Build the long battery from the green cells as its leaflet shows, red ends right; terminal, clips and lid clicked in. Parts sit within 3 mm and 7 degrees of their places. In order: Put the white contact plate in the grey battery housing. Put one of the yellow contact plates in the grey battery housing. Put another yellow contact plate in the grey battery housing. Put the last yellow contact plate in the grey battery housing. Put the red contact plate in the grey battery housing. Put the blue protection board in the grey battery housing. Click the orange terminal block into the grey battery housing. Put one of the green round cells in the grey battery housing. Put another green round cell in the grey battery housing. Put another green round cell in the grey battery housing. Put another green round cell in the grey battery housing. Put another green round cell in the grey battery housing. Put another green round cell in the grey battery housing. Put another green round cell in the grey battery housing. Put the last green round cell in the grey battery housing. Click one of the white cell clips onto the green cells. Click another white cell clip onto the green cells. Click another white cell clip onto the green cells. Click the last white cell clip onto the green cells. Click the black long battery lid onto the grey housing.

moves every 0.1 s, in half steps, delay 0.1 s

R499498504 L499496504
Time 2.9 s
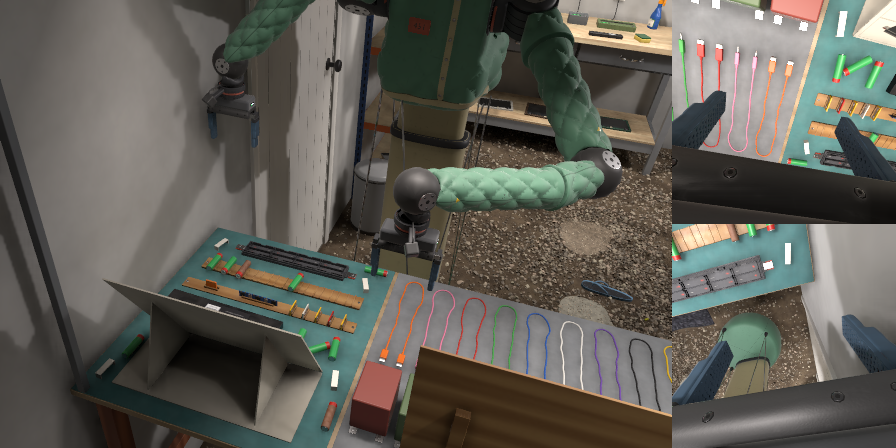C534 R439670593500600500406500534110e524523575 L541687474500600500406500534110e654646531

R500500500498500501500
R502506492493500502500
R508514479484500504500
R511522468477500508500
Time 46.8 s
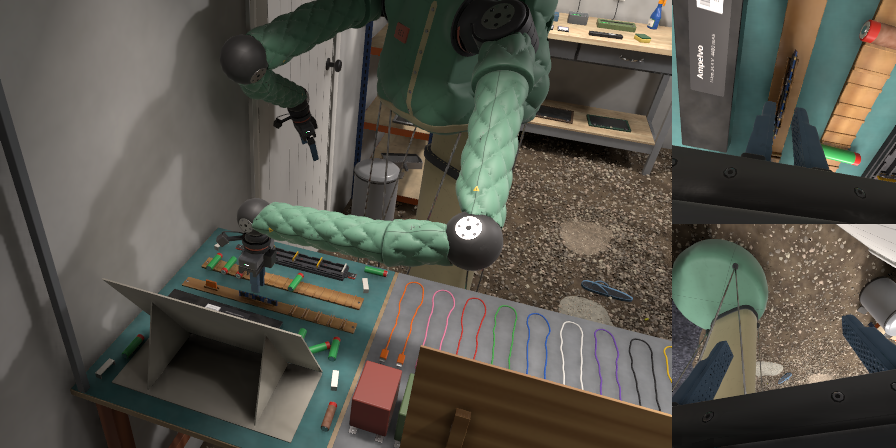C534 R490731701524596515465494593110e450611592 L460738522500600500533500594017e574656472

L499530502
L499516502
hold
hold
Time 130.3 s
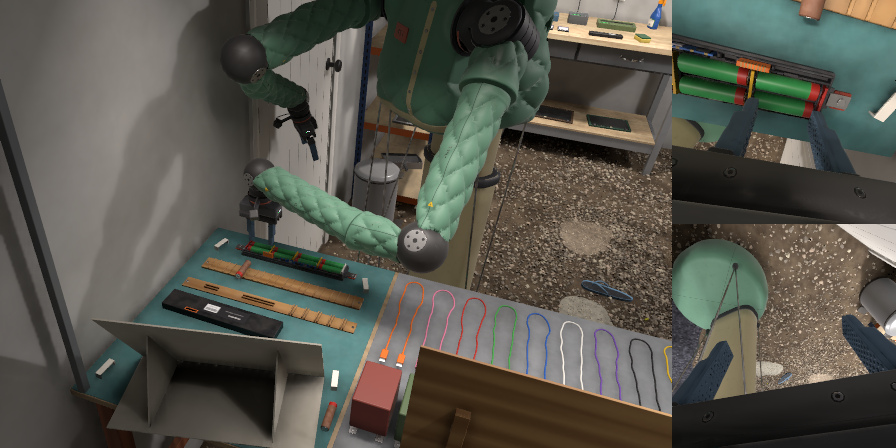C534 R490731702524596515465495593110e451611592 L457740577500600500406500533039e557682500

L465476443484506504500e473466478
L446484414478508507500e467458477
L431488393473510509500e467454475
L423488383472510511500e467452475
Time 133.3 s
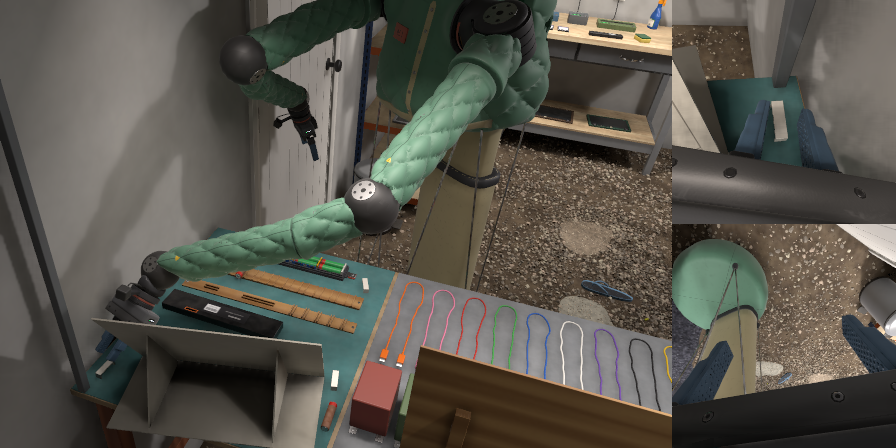C534 R490731701524596515465494593110e451612592 L382739464452561438421501562029e526653497

hold
L501496502
hold
L501498502
L502506501498500501500
L500516500497500503500
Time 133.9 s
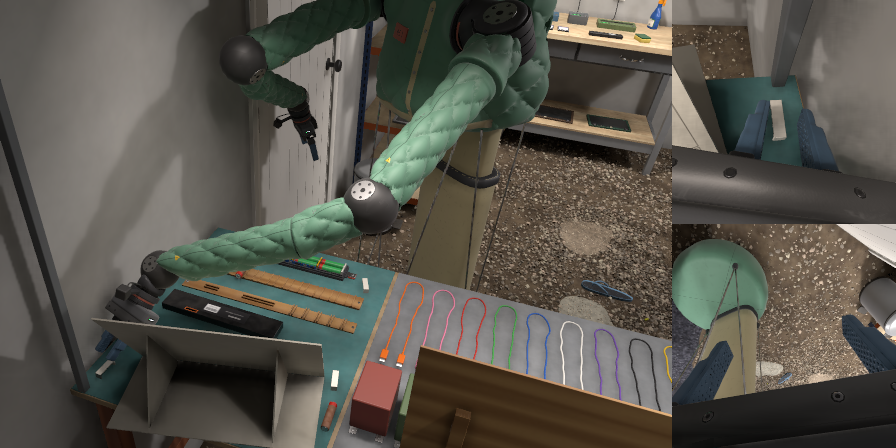C534 R490731701524596515465494593110e451612592 L382739464452561438421501562029e526653497

L502526501497500503500
L501528502
L501524502
L502516501499500502500
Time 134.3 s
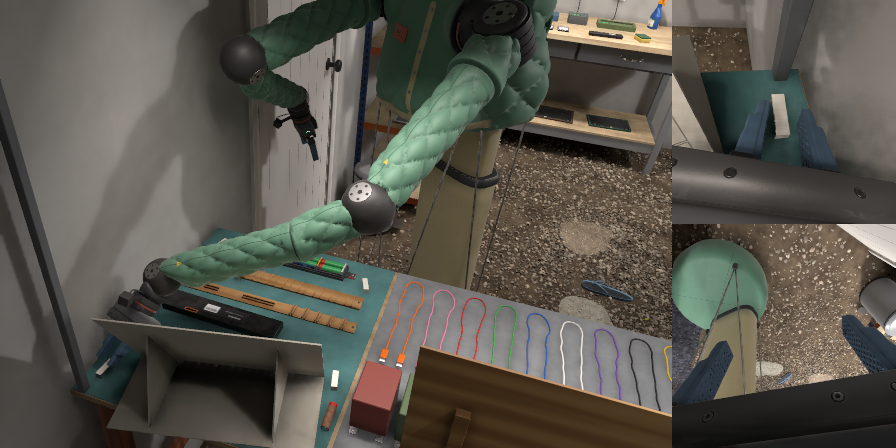C534 R490731701524596515465494593110e451612592 L382744464451560437421500562029e525656500

hold
L503500503
hold
hold
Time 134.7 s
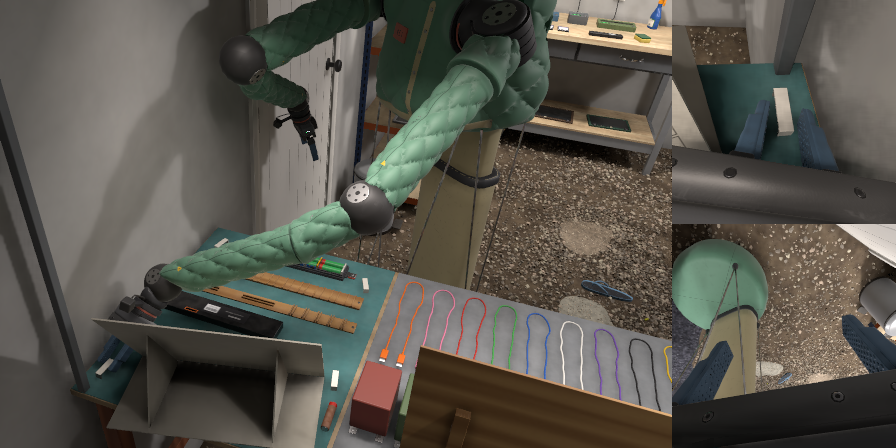C534 R490731701524596515465495593110e451612592 L382747463450559437421500562029e524657502

L501498502500500500471
hold
hold
hold
hold
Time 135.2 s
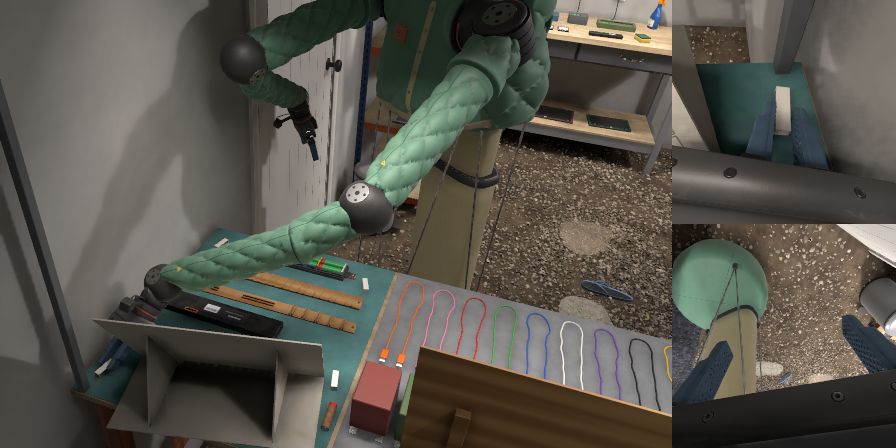C534 R490731701524596515465495593110e451612592 L382747463450559437421500562013e524658502

hold
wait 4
L503494503
hold
hold
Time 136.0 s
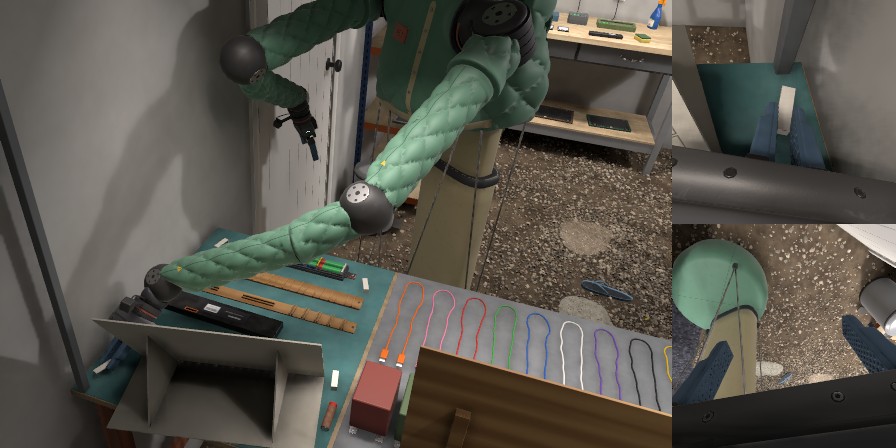C534 R490731701524596515465495593110e451612592 L382747463450559437421500562013e524657502

hold
L501482502498502499500
L503466505
L506452508e494482490
L512450518e500480485
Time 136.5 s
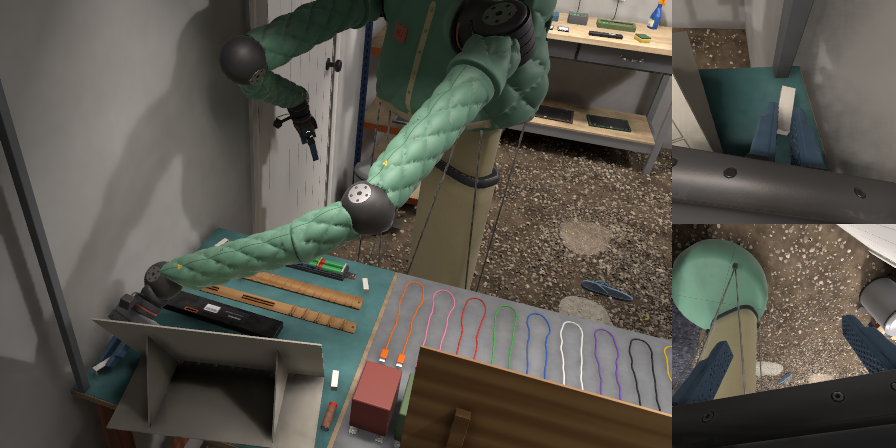C534 R490731701524596515465495593110e451612592 L382744464450559437422500562013e525656500

L522456533502500499500
L534466552
L540472562503500497500
L543472563e518502486
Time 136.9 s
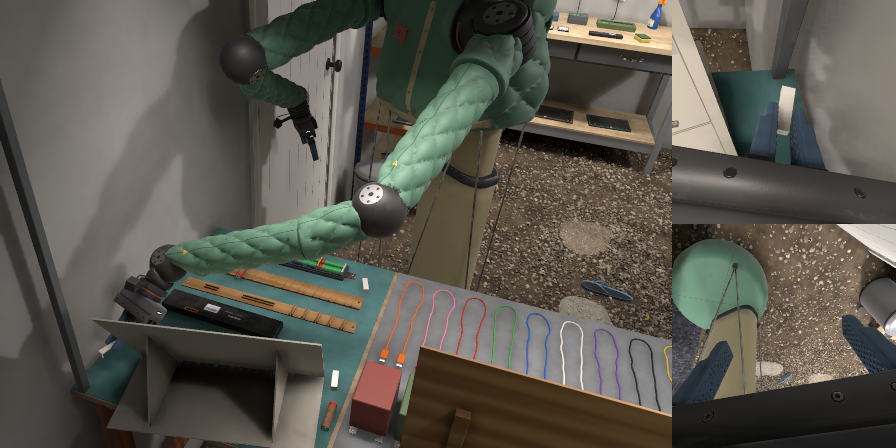C534 R490731701524596515465494593110e451612592 L386736470450560437422500562013e531653493

L556472548501494498500e523500483
L576476534500486500500e534506480
L604484523500476500500e547514477
L623492518500472500500e556520475
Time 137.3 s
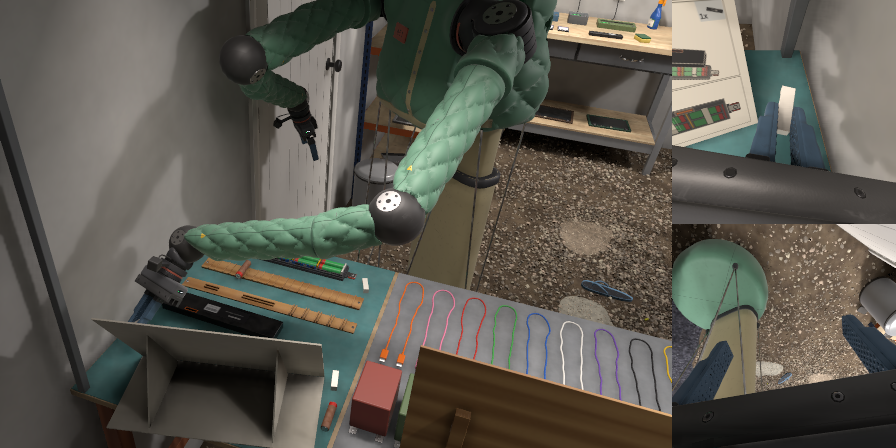C534 R490731701524596515465495593110e451612592 L400731480454561435418500558013e543653484

L633498514498468499500e561522481
L637502515498468499500e560524485
L634504517498468499500e557524488
L634506517498468499500e557524488
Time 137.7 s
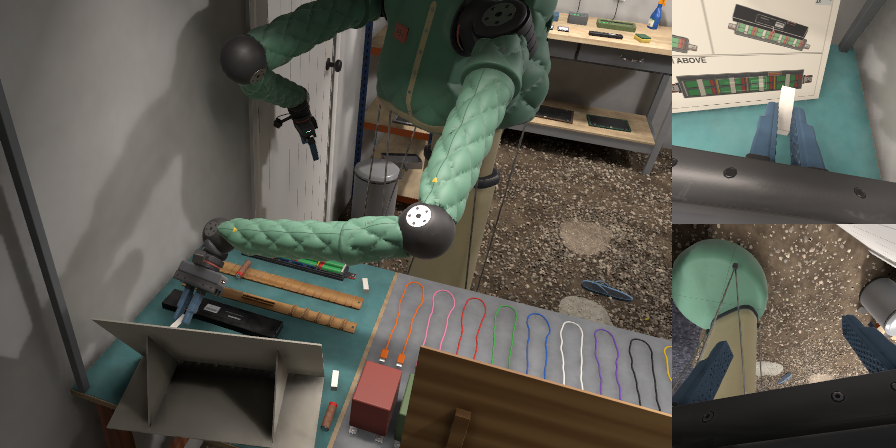C534 R490730701524596515465494593110e451611592 L424730483467561428409500542013e554656480

L632504516498468499500e556524492
L634504517498466499500e560524493
L634504517496466499500e559522495
L638506518496466499500e561522495
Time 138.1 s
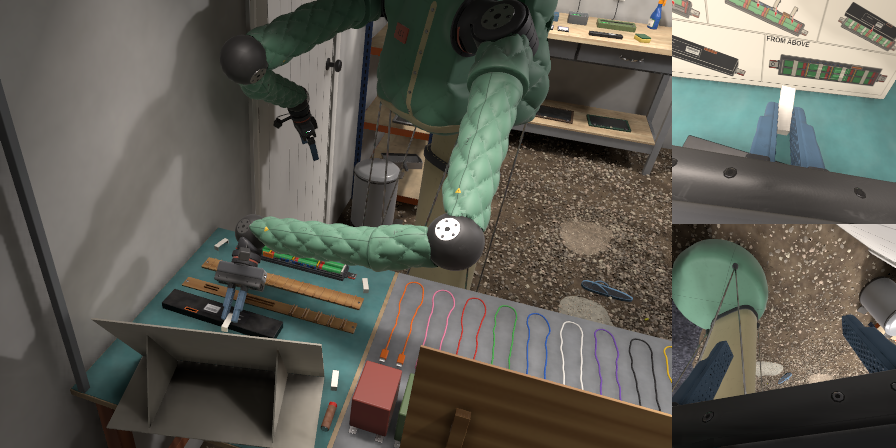C534 R490731701524596515465494593110e450611592 L451731486483560422402500521013e568660476

L632504516498468499500e561520497
L628506517498470499500e560520499
L608508516498474499500e549518503
L587512515498480499500e538516506
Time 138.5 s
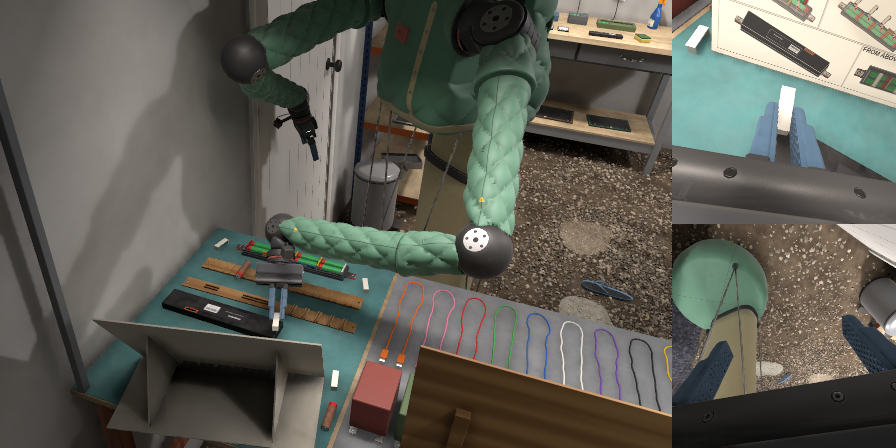C534 R490731701524596515465494593110e450611592 L478733490500560420400500500013e583663475

L551520509498486499500e518516509
L530528506e506516510
L510530503
L504524501
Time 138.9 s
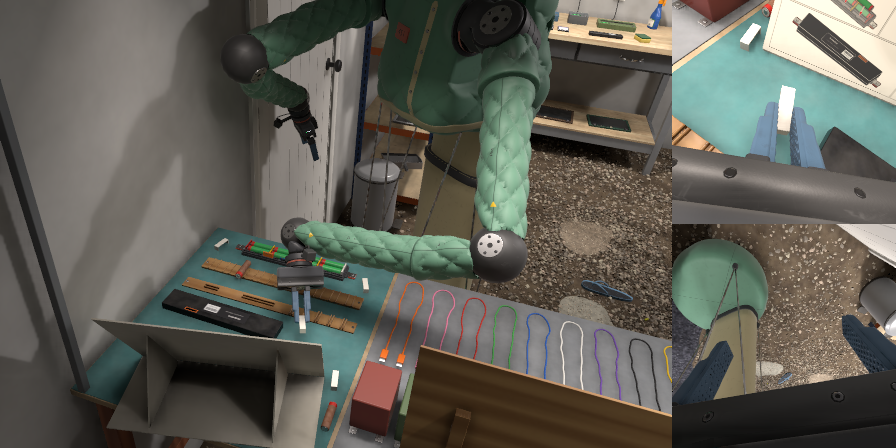C534 R490731701524596515465494593110e450611592 L490737491509559420401500489013e589666476

L501512502
hold
hold
hold
